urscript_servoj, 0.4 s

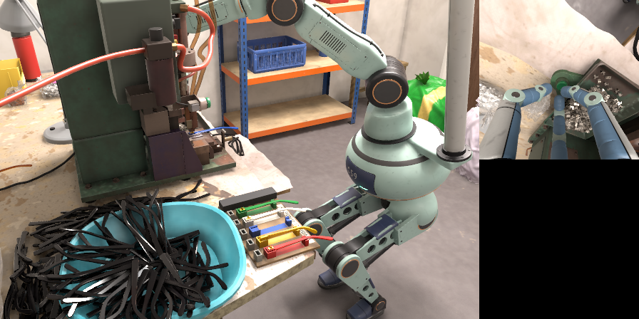R joints 37 36 63 14 65 -130, 541 -357 69, 13 0 -99, 1 100 0, 13, tips 0 -22 147, 9 6 147, -9 5 147. Torso joints 50. Base. Camera 848 926 593, -34 -80 -49, -92 40 -3
servoj([0.6411, 0.6212, 1.0965, 0.2417, 1.1322, -2.2745])
rq_move(232)
set_thumb([0.000, -0.022, 0.147])
set_index([0.009, 0.006, 0.147])
set_middle([-0.009, 0.005, 0.147])
set_torso([0.050])
set_base([0.000, 0.000, 0.0000])

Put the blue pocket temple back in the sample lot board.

servoj([0.6406, 0.5668, 1.1819, 0.2450, 1.1022, -2.2819])
rq_move(234)
